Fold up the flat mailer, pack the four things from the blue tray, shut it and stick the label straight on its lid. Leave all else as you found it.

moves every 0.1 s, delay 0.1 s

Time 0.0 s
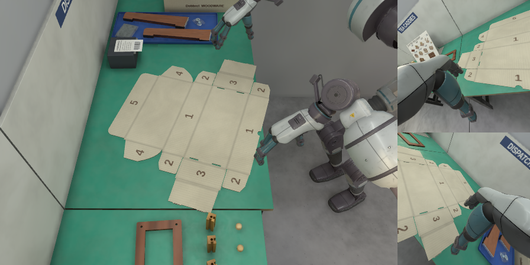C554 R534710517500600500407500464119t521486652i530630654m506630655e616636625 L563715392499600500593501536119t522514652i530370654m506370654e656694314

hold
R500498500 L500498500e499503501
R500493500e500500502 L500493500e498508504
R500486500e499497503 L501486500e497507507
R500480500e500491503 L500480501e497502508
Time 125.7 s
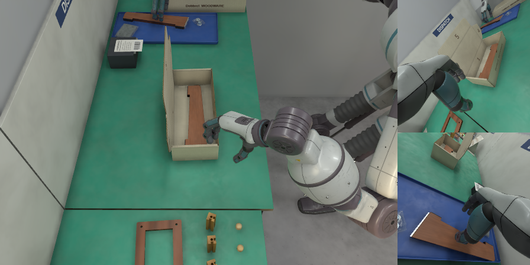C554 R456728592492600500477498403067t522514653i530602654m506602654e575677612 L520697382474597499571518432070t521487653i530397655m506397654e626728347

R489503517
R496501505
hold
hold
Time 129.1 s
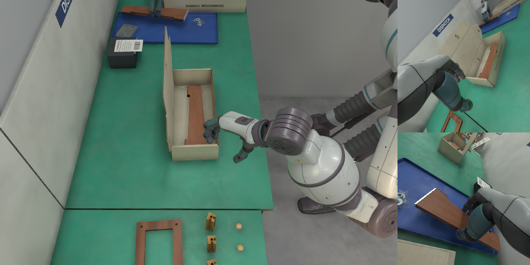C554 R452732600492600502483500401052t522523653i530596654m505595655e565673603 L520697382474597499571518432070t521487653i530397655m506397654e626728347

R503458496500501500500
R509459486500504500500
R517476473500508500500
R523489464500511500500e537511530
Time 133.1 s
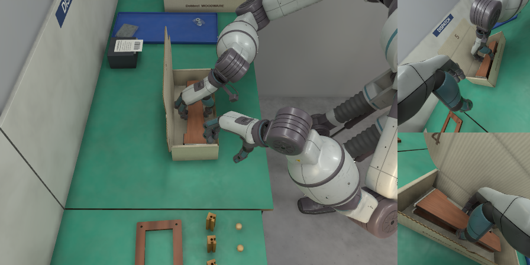C554 R497736444500600509400500495052t522522653i530595655m506594655e555706550 L520697382474597499571518432070t521487653i530397655m506397654e626728347

R500509500
R500505500
R500502500
hold
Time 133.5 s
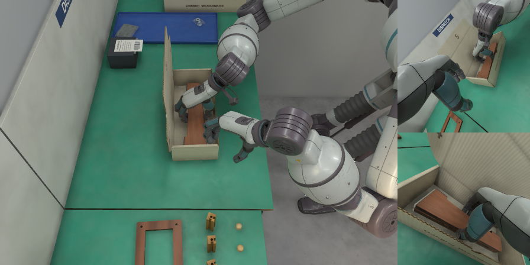C554 R497739444500600508400500495052t522522653i530595655m506594654e556708550 L520697382474597499571518432070t521487653i530397655m506397654e626728347

hold
hold
hold
R500500501
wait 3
Rt501514498i500491499m500494499
R500499500t500501500i500500501m500499500
R500491500t500499500i500501500m500501500
R500481500
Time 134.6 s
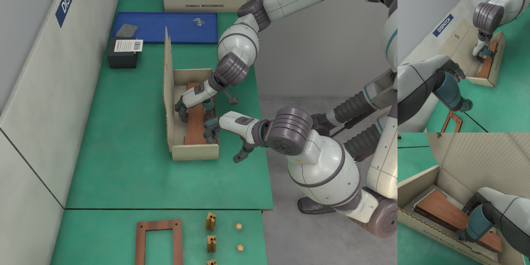C554 R497739444500600508400500495055t522520653i530596655m506595655e556708550 L520697382474597499571518432070t521487653i530397655m506397654e626728347

R501471500t500500499i500501500m500501500
R503465500t500498500i500502500m500502500e489485496
R504459500t500497500i500503500m500503500e487482495
R504458500i500501500e487482494
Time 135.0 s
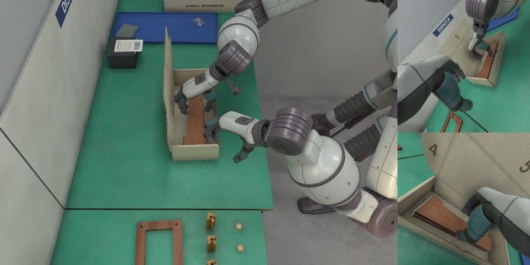C554 R498726444499600508400500495057t522519653i530598655m506596655e553704550 L520697382474597499571518432070t521487653i530397655m506397654e626728347

R503472500
Rm500501500
R500500500 L500500500
hold
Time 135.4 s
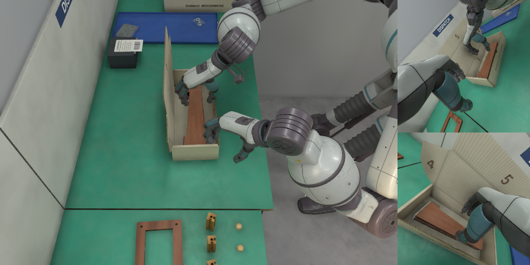C554 R499716444500600508400500495060t522518653i530599655m506598655e550699548 L520697382474597499571518432070t521487653i530397655m506397654e626728347

R500500504t500498501i500501500m500501500
R500500526500497500500t500495501i500505500m500505500
R500500549499493500500t500492500i500508500m500508500e516499554
R500500562498491499500t500490500i500510500m500510500e522497567
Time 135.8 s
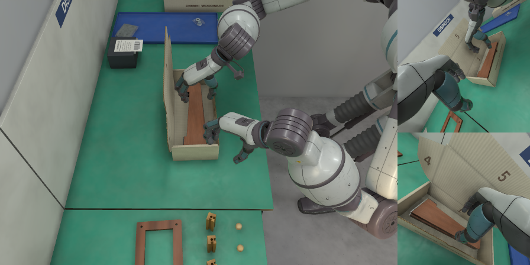C554 R499716448499600509400500493064t522515654i530600655m506600655e551699553 L520697382474597499571519432070t521487653i530397655m506397654e626728347

R500499564498490499500t500489500i500511500m500511500e527496567
R501501562498490499500t500489500i500511500m500511500e531495565
R500499560498491499500t500489500i500511500m500511500e533491562
R500500560498491499500t500489500i500511500m500511500e536488559
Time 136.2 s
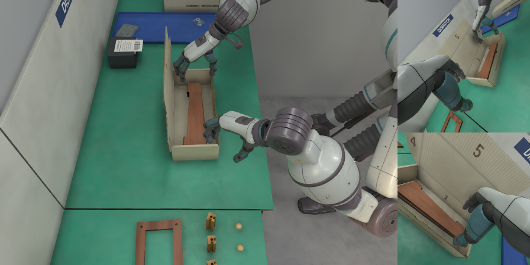C554 R498716475499600506402500478090t521503654i530613655m506613655e562697582 L520697383474597499571519432070t521487653i530397655m506397654e626729348

R500500561498491499500t500490499i500510499m500510500e538485557
R500500561498491499500m500507500e540483553
R500500560498491499500t500497499e541481549
R497500559498490500500e540479543
